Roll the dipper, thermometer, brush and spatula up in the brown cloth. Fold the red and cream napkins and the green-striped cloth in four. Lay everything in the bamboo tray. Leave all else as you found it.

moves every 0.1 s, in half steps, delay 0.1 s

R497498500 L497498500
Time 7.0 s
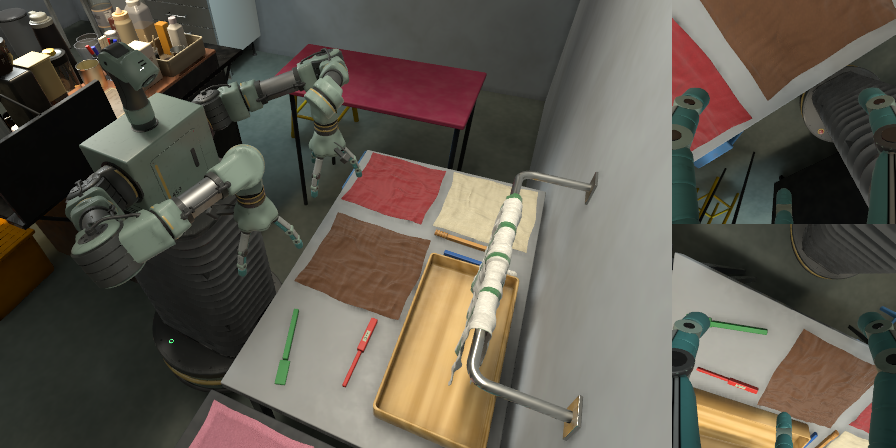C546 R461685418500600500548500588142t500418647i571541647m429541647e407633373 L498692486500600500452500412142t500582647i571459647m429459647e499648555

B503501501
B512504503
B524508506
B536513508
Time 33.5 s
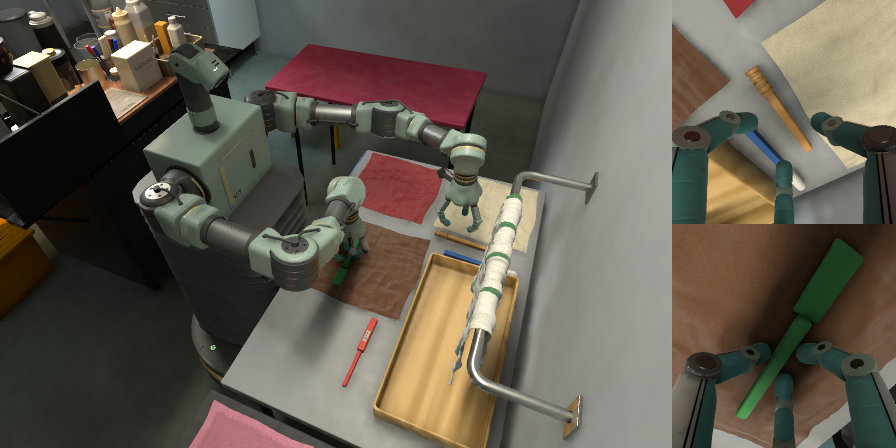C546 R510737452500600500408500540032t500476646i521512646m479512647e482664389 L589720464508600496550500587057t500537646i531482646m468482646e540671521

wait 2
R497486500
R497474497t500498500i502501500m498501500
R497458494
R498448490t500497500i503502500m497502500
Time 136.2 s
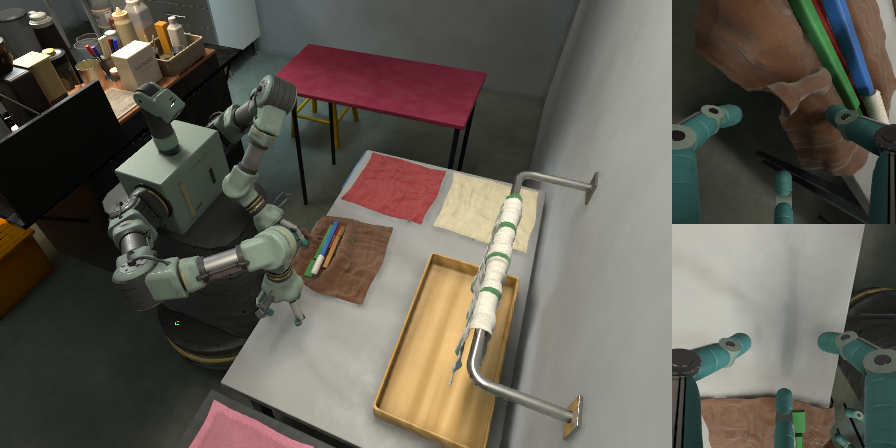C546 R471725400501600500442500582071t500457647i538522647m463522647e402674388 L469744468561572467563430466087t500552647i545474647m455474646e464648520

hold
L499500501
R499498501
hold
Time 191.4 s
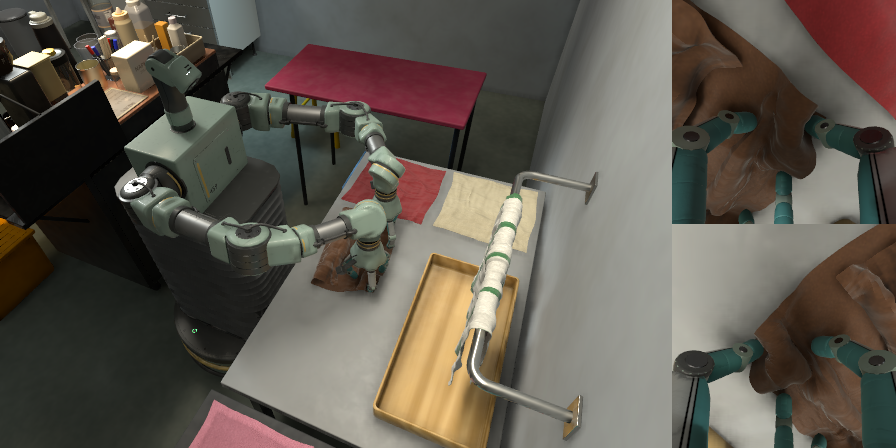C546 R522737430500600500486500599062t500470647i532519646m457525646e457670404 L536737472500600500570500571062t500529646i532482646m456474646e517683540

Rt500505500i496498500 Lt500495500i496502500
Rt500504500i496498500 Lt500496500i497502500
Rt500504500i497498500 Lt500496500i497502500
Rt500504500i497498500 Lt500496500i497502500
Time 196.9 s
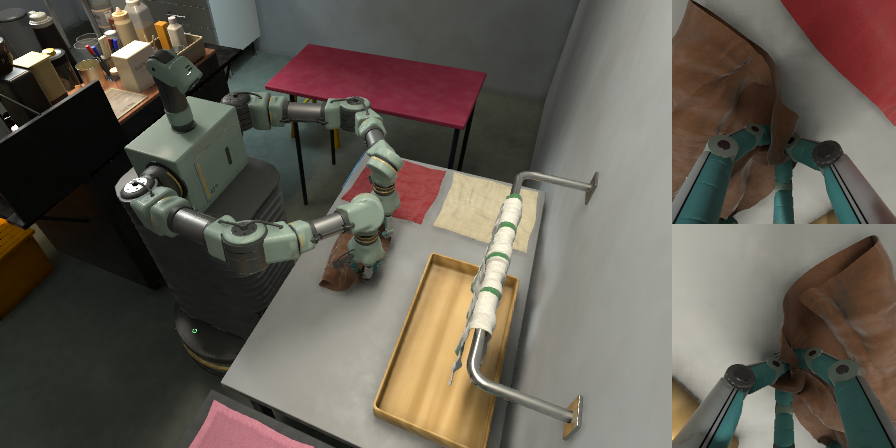C546 R520732430500600500485500599010t500499647i510510648m478512643e456666403 L535731473500600500570500571012t500499646i511490647m477486644e518679541

R472468509 L473466508
R466470509 L469470509
R465474511 L466474512
R462480511 L465480514
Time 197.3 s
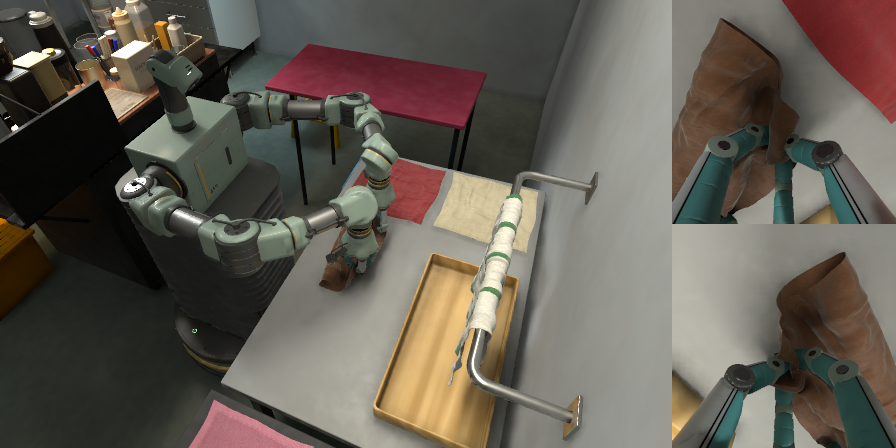C546 R516727432500600500486500599010t500500647i510510648m479512643e453663400 L531727474500600500570500571013t500499646i510490648m477486644e518676542

R462486514 L465486514
R462492514 L465490514
R462494514 L465494514
R462496514 L462496514
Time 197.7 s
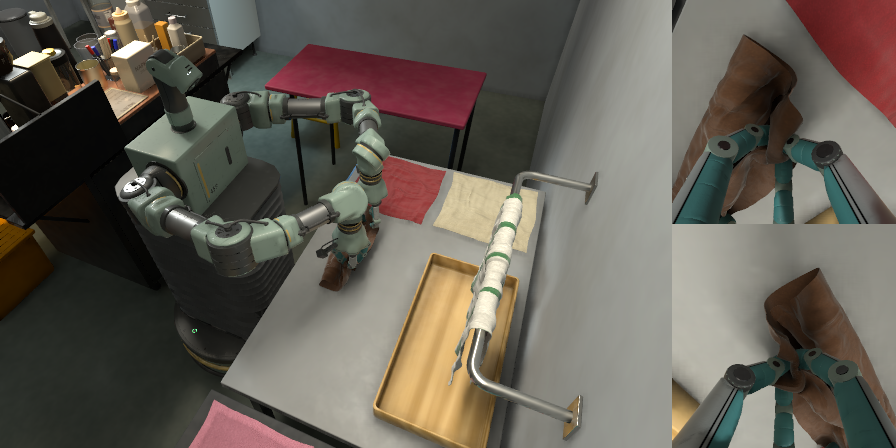C546 R510725434500600500486500599010t500500647i510510648m479512643e450661397 L526725476500600500570500571013t500498646i510490648m477486644e518675545

R461496515 L462496514
R464496515 L465496514
R468496514 L469496512
R473496511 L475498509
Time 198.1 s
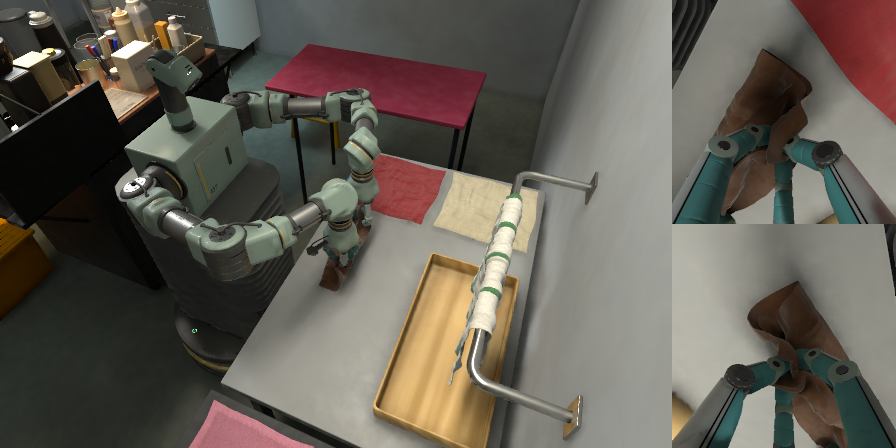C546 R505725436500600500486500599010t500500647i510510648m479512643e448661395 L520724478500600500570500571013t500498646i510490648m477486644e518676547

R479498508 L480498506
L487498505
hold
hold
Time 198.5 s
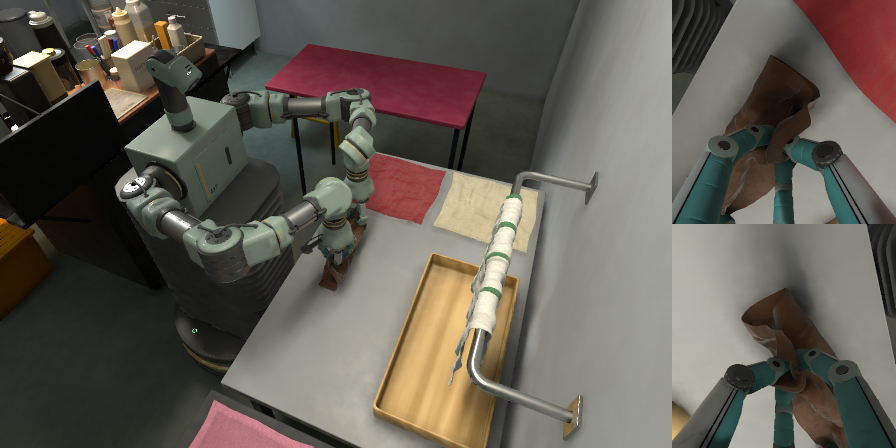C546 R502725437500600500486500599010t500500647i510510648m479512643e447660393 L517724479500600500570500571013t500498646i510490648m477486644e518676548

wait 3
R496496502 L496498502
R493496504 L492500503
R489498506 L489500506
R486498506 L486502506
R482500508 L483502506
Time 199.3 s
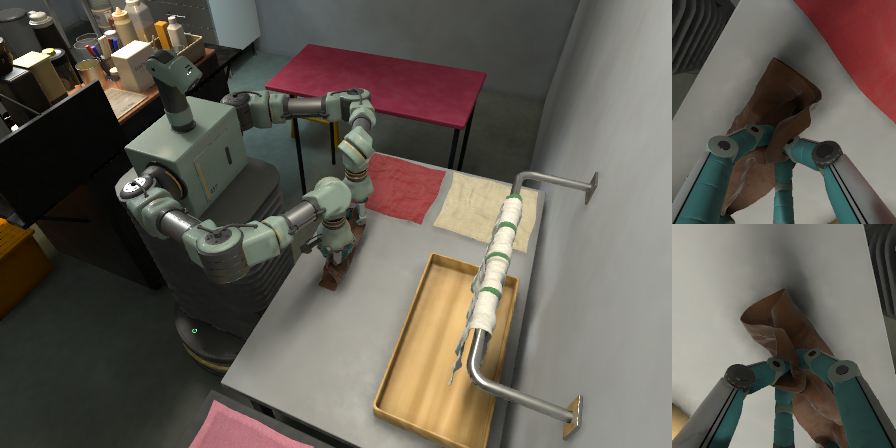C546 R501725437500600500486500599010t500500647i510510648m479512643e447660393 L516725479500600500570500571013t500498646i510490648m477486644e518676549

R479500508 L479504508
R478502509 L478504509
R478502509 L478506509
R479504508 L478506509
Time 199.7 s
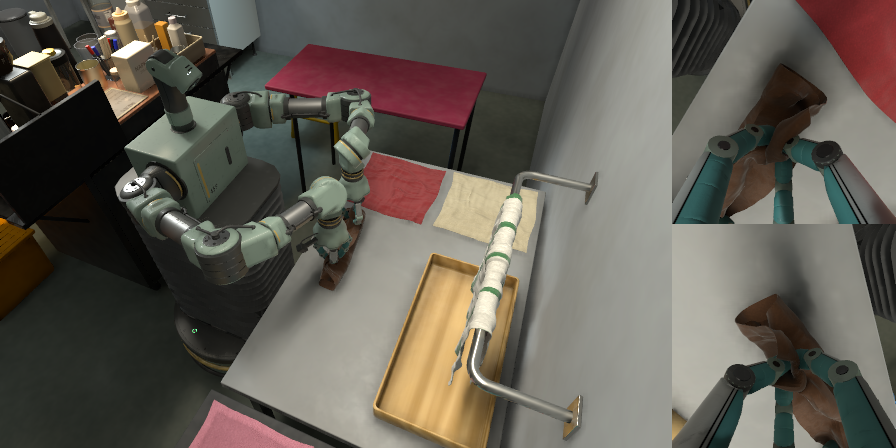C546 R498725438500600500486500599010t500500647i510510648m479512643e446661392 L514726480500600500570500571013t500498646i510490648m477486644e518677550

R479504508 L479508508
R480508509 L479510508
R480510509 L479510508
R482510508 L482510508
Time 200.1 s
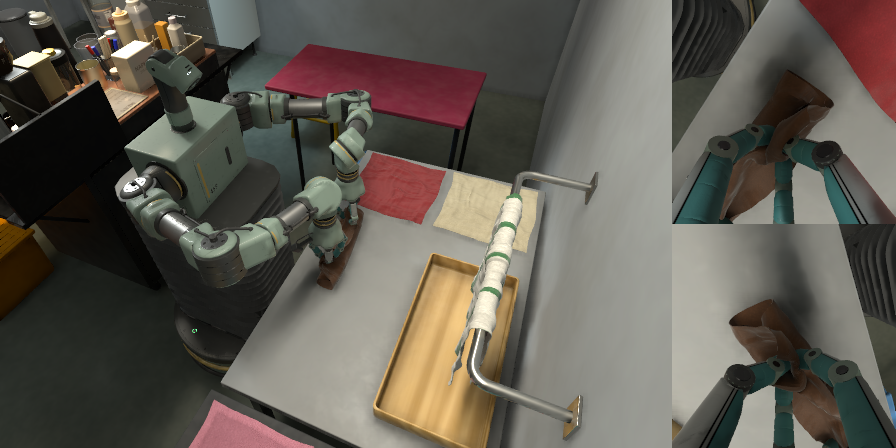C546 R495726440500600500486500599010t500500647i510510648m479512643e445661391 L511727481500600500570500571013t500498646i510490648m477486644e518679550

R486510506 L485508507
R487508505 L487506505
R492506503 L490504504
hold
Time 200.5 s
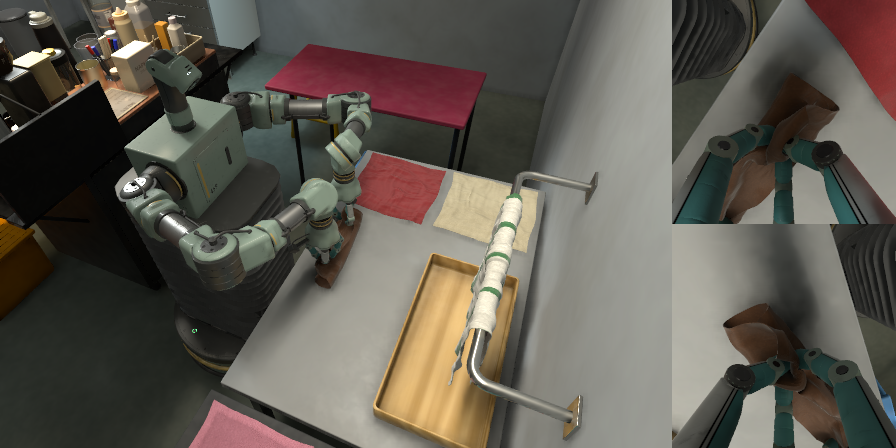C546 R493728441500600500486500599010t500500647i510510648m479512643e444663390 L508729482500600500570500571013t500498646i510490648m477486644e518681551

R496500502
hold
hold
R494498500t500508494i484486489 L497500503t500494495i485513490
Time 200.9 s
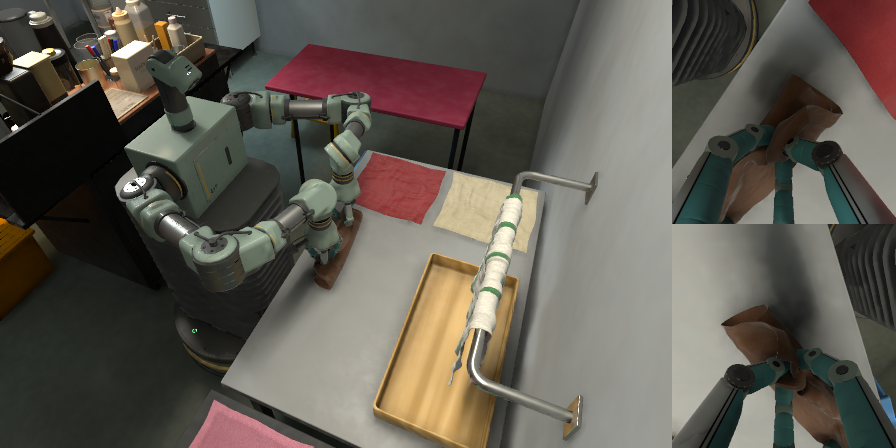C546 R493729441500600500486500599010t500500647i510510648m479512643e444663390 L508729483500600500570500571013t500498646i510490648m477486644e518681551

R493500499t500491499i498495495m496502501 L494500506t500510500i498505496m497499501
R491500497t500477500i514504498m493504503 L495502509t500527502i514496499m495497503
R490500496t500468501i519508499m492505503 L495500509t500529501i519492499m494497503
R490500496t500472501i520511501 L496500510t500528500i519490500
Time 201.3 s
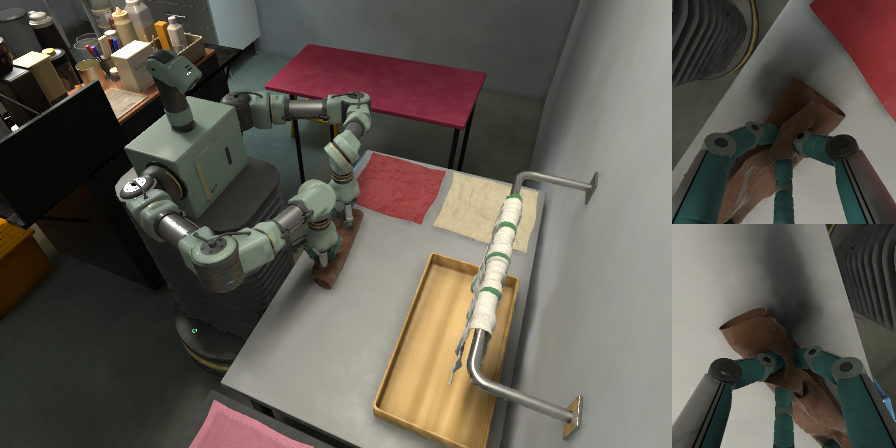C546 R492729441500600500486500599024t500486646i514509646m475514645e444663390 L507730483500600500570500571025t500514647i515491646m474485645e518681552

R490500496t500485500i512506501 L495498509t500515499i511494500
R490500496i505503500m497502501 L495500509t500507500m497499501
R489502497 L496500510m498499501
R489502497 L496502510
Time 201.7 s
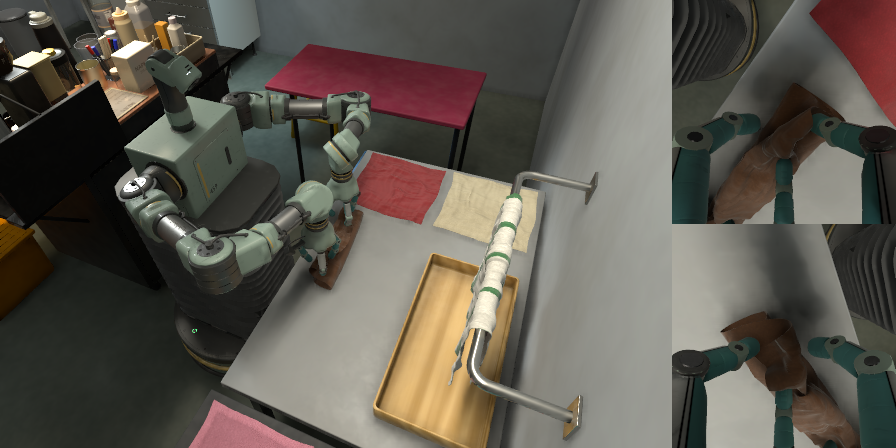C546 R491729440500600500486500599053t500466647i530517647m470517646e443663389 L507730485500600500570500571052t500534646i529483646m470483647e518682553

R489502497m499501501 L496502510
R490504496 L496502510
R490504496 L496502510
R489504495m501500501 L495502511m501501500
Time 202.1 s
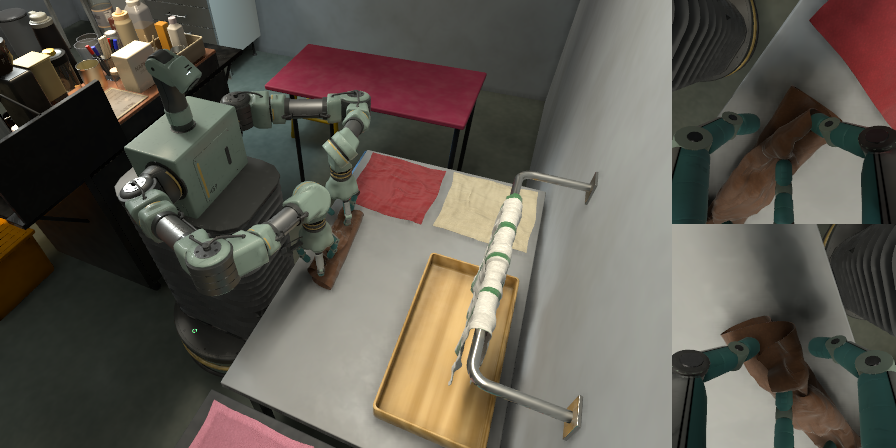C546 R489729439501600501486500599055t500466647i530517647m468519647e442663388 L506730486500600499570500571054t500535647i530483646m469482647e518682554

R489506495m502499501 L495504511
R487506496m503498501 L495504511m502502499
R489506495m504497500 L496504510m503503499
R490508496m505496500 Lt500499500m502503499
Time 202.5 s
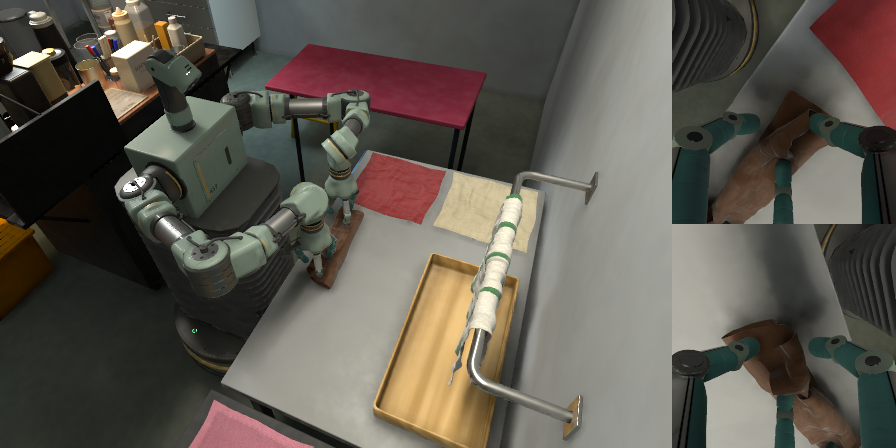C546 R488729439501600501485499599056t500466647i530517647m467520647e441664387 L506730487500600499570501571055t500535647i530483646m468481647e518682556

Rm506495500 Lt500495499i495503499m506505499
Rm506494499 Lt500492498i491505498m511507497
Rm507493499 Lt500491498i489506497m513509497
R496506499m507492499 Lt500495499i493504499m510507498
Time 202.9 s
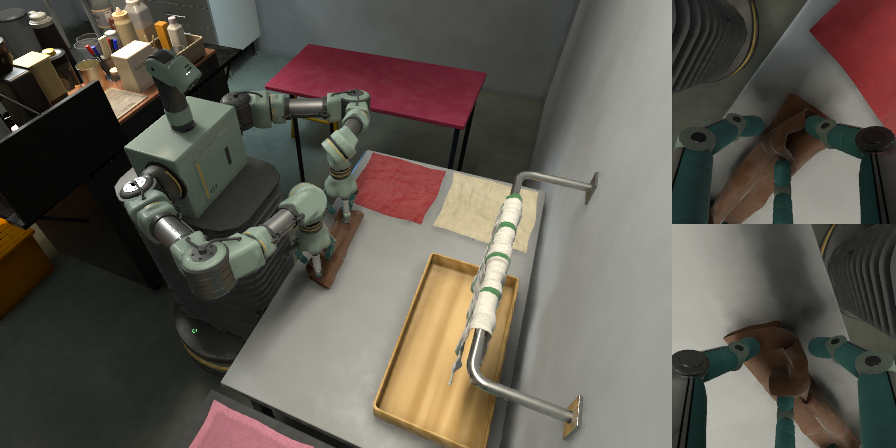C546 R487730438501600501485499599054t500466647i530517647m469519647e440664386 L506730488500600499570501571043t500529645i524486645m473483645e518682556

Rm502497499 Li497501500m503503500
Rm499501500 Lt500499501i500500501
Rm497503500 Lt500509502i510494503m491495503
Lm491495502
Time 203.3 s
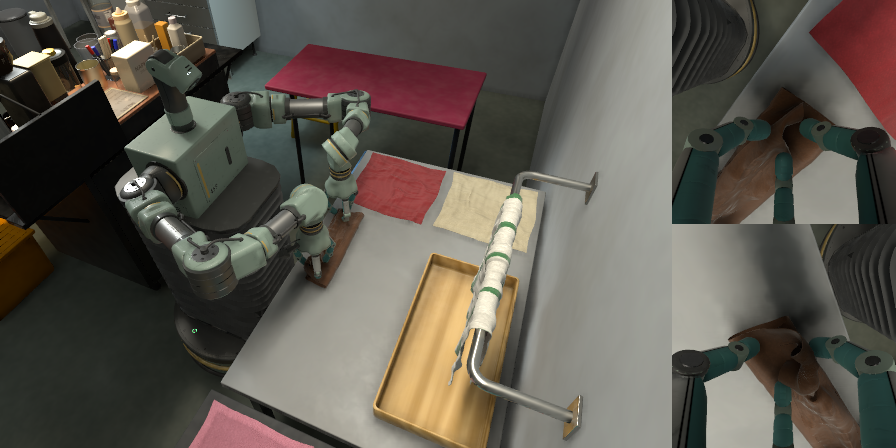C546 R487730438500600500486500599051t500466647i530517647m473515646e440664386 L506731488500600500570500571033t500525645i520488645m479488645e518682556

hold
R500498500 Li504498500
hold
hold
hold
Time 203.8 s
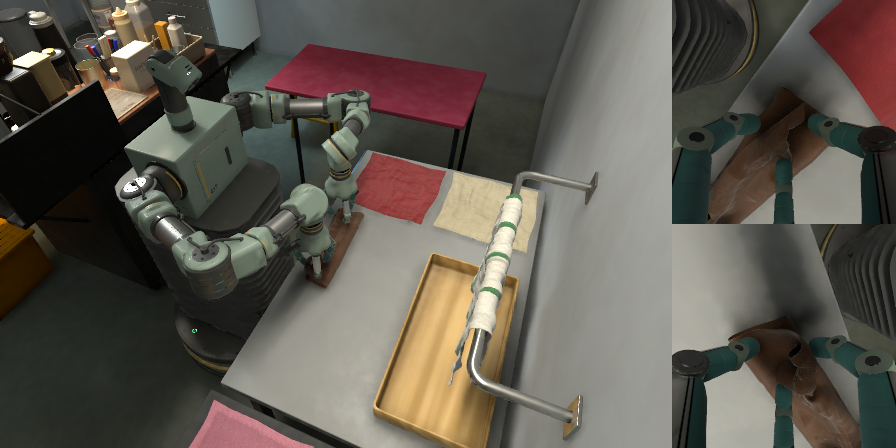C546 R487730438500600500486500599053t500466647i530517647m471517647e440664386 L506731488500600500570500571052t500534647i529483647m470483646e518682556

R496498502 L496498502
R494498503 L494498503
R490498504 L490498504
R489496506 L489498506
R485496507 L485498507
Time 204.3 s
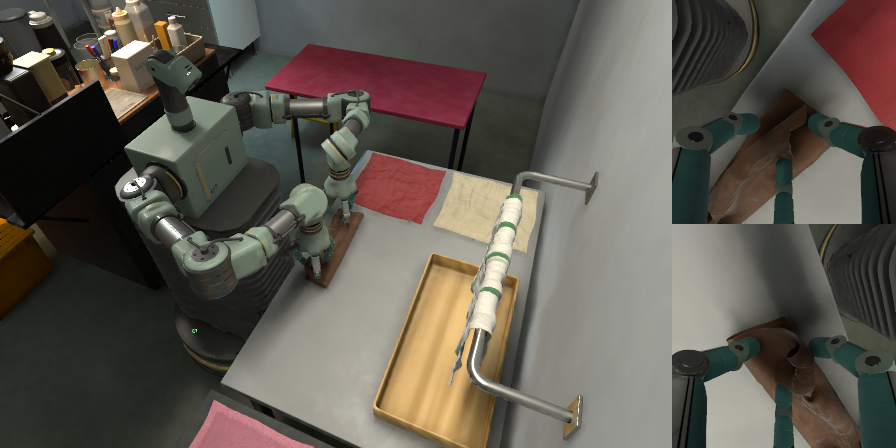C546 R487730439500600500486500599053t500466647i530517647m471517647e440664386 L505731488500600500570500571053t500534647i530483647m470483646e518682556

R482496510 L482498508
R479496510 L480498509
R479498510 L480498509
R479498510 L480498509
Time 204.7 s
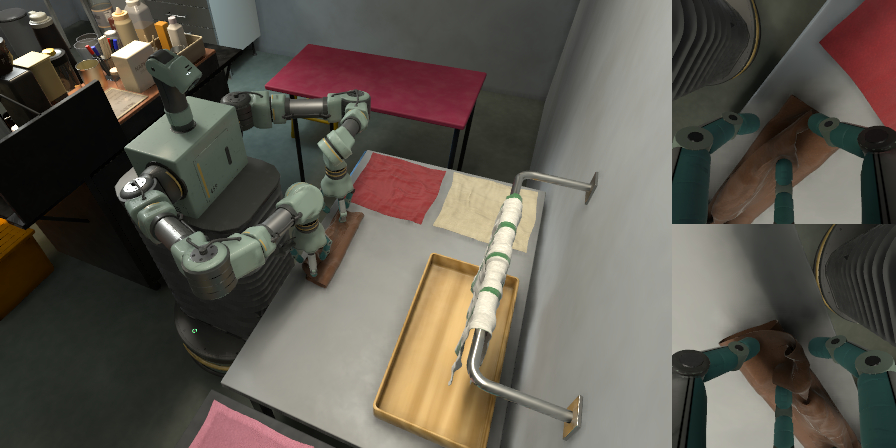C546 R484730440500600500486500599053t500466647i530517647m471517647e440664386 L503731490500600500570500571053t500534647i530483647m470483646e518683557

R481498512 L480498509
R482498510 L482496508
R483496509 L483496506
R486498506 L487496505
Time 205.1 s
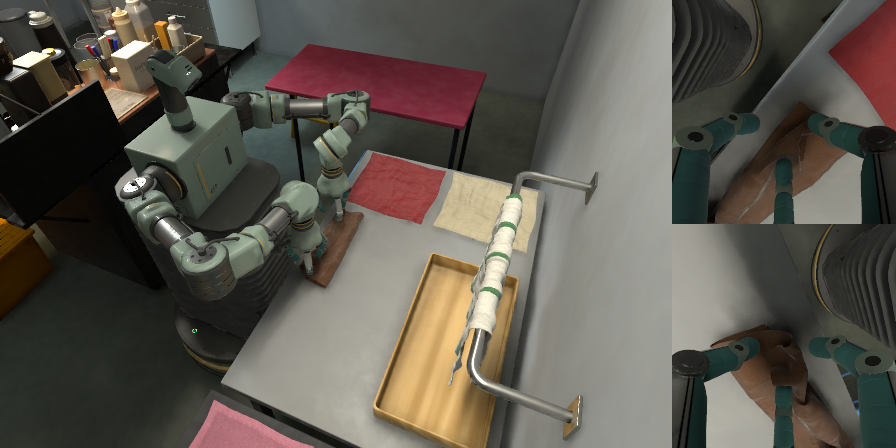C546 R481730442500600500486500599053t500466647i530517647m471517647e440664386 L500731491500600500570500571053t500534647i530483647m470483646e518683557

R490498504 L490498504
R494498503
L496498502
hold
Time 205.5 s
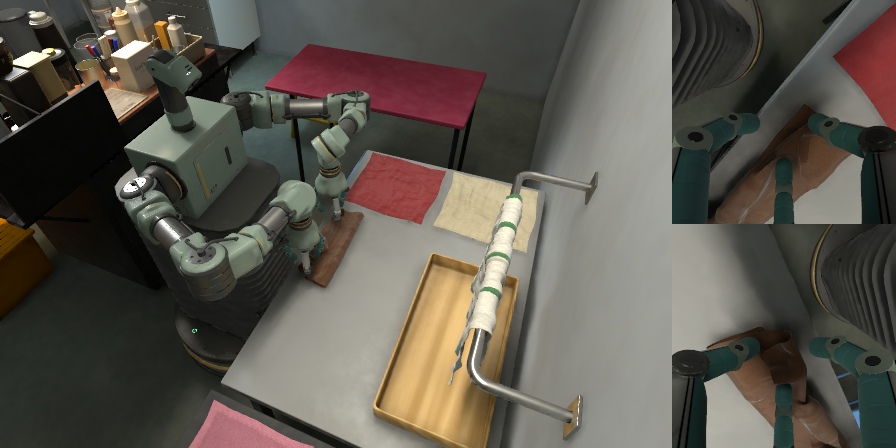C546 R480730442500600500486500599053t500466647i530517647m471517647e439664385 L499731491500600500570500571053t500534647i530483647m470483646e518683558

hold
R496498504 L497494500t500499500i499500500m501500500
R493498507 L499490501m501500500
R492498512 L499486501t500496499i495503499m505503499
R491498516 L500482503t500498500i498502500m502502500
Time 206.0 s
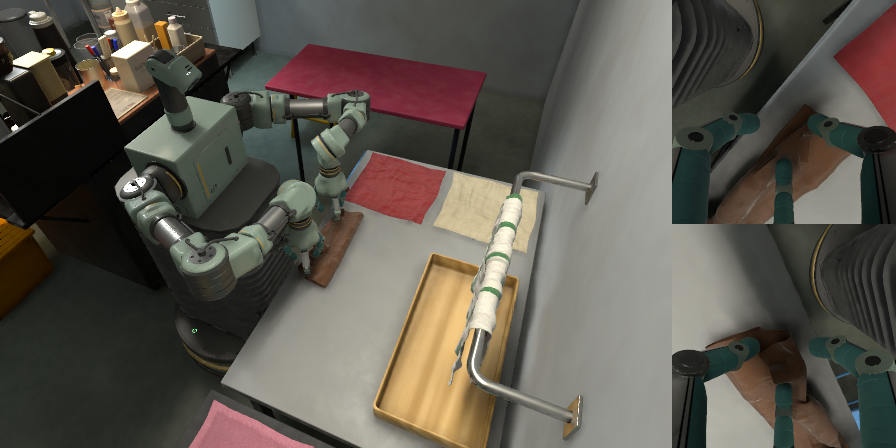C546 R480730443500600500486500599053t500466647i530517647m471517647e440664386 L499730491500600500570500571052t500534647i529483647m471483646e518683557

R489498520 L500478503t500496499i496503499m504503499
R488498524 L503474503t500498500i499501500m501501500
R491498527 L504478504t500497499i496502499m504502499
R494498527 L506482506t500499501i500500501m501500501
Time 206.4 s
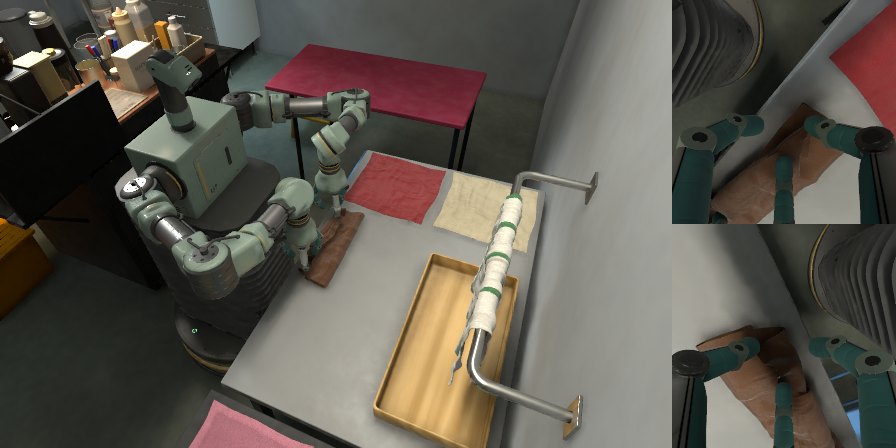C546 R479730445500600500486500599053t500466647i530517647m471517647e441664387 L499727492500600500570500571044t500530646i526485646m474485646e518681558

R499498527 L506488506t500498499i496502499m504502499
R501498525 L509490505t500499501i500500501m500500501
R502500527 L511492505t500497499i496502499m504502499
R503500525 L514492505t500499501i500500501m499500501
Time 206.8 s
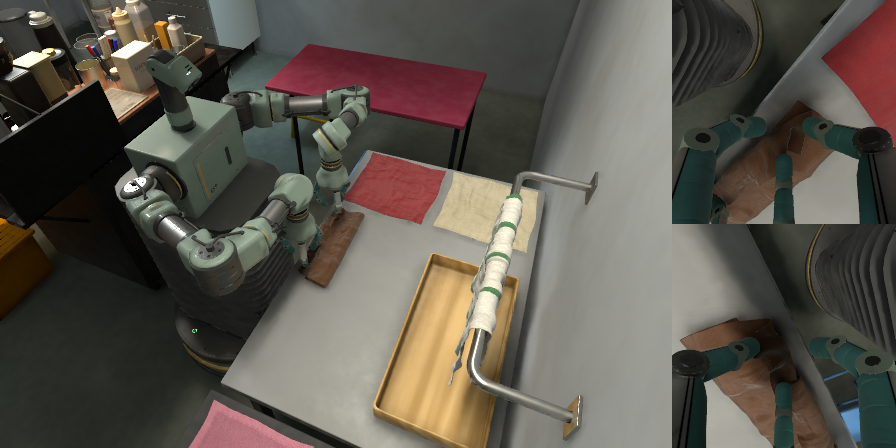C546 R478730450500600500486500599053t500466647i530517647m471517647e443665389 L500725492500600500570500571039t500528646i523487646m477486646e518680559

R505500527 L517492505t500498499i496502499m504502499
R505498527 L520492505t500501501i501499501m499499501
R506498528 L524494506t500500501
R506498528 L527496506t500501501i501499501m499500501
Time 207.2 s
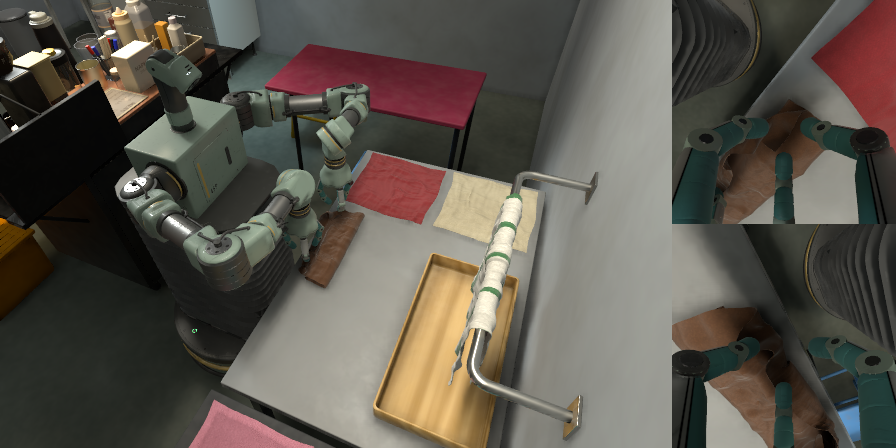C546 R479730454500600500486500599053t500466647i530517647m471517647e447665392 L503724493500600500570500571035t500526646i522488646m478487646e518679560

R509498528 L527496506t500497499i495503499m504503499
R508498527 L528496505t500498500i499501500m501501500
R509498525 L527496504
R506498522 L524496504
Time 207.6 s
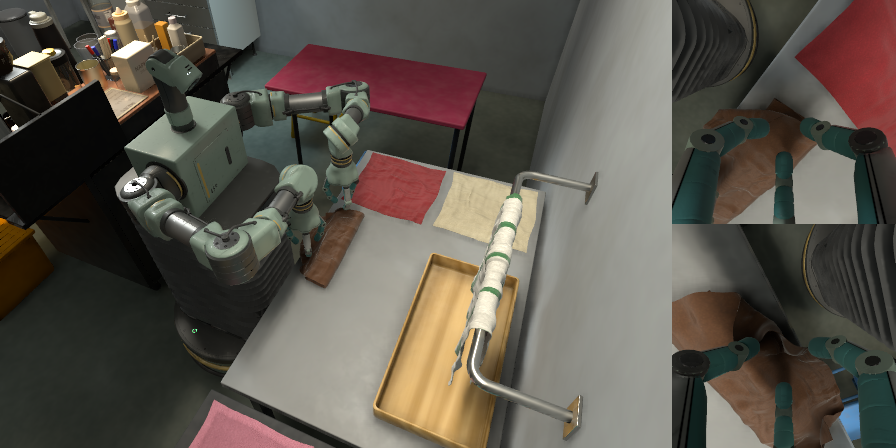C546 R481730458500600500486500599053t500466647i530517647m471517647e450665396 L508724494500600500570500571032t500525646i520488646m479488646e518678562

R505496518 L520496505
R503496514 L516496504
hold
hold
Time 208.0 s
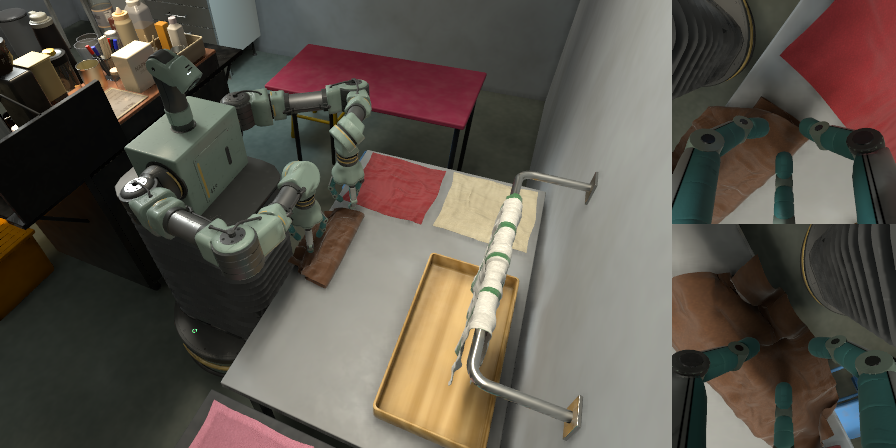C546 R482730461500600500486500599053t500466647i530517647m471517647e452665398 L512724495500600500570500571034t500525647i521488647m478488647e518677564

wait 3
Rt500499500m499501500 Lt500501500i501499500m499499500
Rt500497500i503501500m497502500 Lt500504500i503498500m497498500
R497496500 L497498500500502500500i504498500m496498500
R499494499t500496500i503502500m497502500 L497498500500504500500
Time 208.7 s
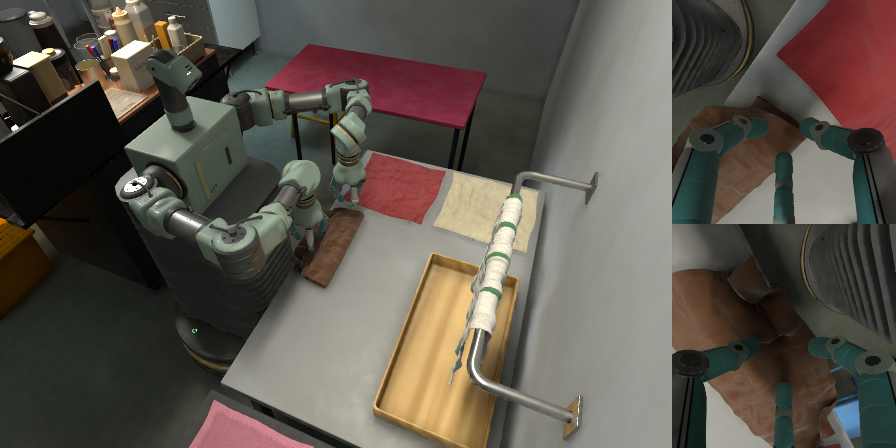C546 R482730462500600500486500599054t500465647i530518647m470517647e452665399 L512724495500600500570500571036t500526647i522487647m478487647e518677564

R499492499t500495500i504503500m496503500 Lt500505500i505497500m495497500
R499490499500502500500t500496500i503502500 L497498497500506500500t500503500i503498500m497498500
R499490499t500494500i506503500m494503500 Lt500508500i507496500m493496500
R499488499t500497500i503502500m496502500 L497498497500506500500t500503500i503498500m497498500
